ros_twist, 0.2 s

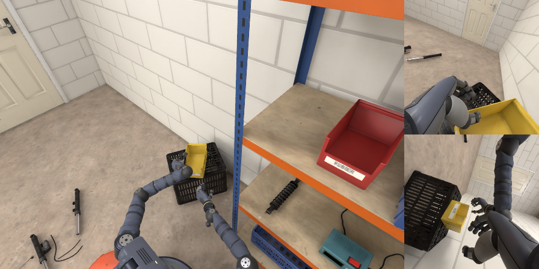R 604 210 457, 86 37 -36, -37 93 6, 36, tips 15 21 124, 21 72 126, 4 72 125, -13 73 121, -28 74 110. L 649 512 449, 67 41 -61, 57 -82 7, 35, tips 15 -22 124, 21 -72 126, 4 -72 126, -13 -73 121, -28 -74 110. Camera 109 -393 1707, 46 55 -70, 71 -70 -8

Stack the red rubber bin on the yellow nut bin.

right_twist: {linear: {x: -0.002, y: -0.004, z: 0.068}, angular: {x: 0.00, y: 0.00, z: 0.00}}
right_gripper: {position: 0.035}
right_thumb: {thumb_x: 0.000, thumb_y: 0.000, thumb_z: 0.000}
right_index: {index_x: 0.000, index_y: 0.000, index_z: 0.000}
right_middle: {middle_x: 0.000, middle_y: 0.000, middle_z: 0.000}
right_ring: {ring_x: 0.000, ring_y: 0.000, ring_z: 0.000}
right_little: {little_x: 0.000, little_y: 0.000, little_z: 0.000}
left_twist: {linear: {x: -0.001, y: -0.001, z: 0.070}, angular: {x: 0.00, y: 0.00, z: 0.00}}
left_gripper: {position: 0.035}
left_thumb: {thumb_x: 0.000, thumb_y: 0.000, thumb_z: 0.000}
left_index: {index_x: 0.000, index_y: 0.000, index_z: 0.000}
left_middle: {middle_x: 0.000, middle_y: 0.000, middle_z: 0.000}
left_ring: {ring_x: 0.000, ring_y: 0.000, ring_z: 0.000}
left_little: {little_x: 0.000, little_y: 0.000, little_z: 0.000}
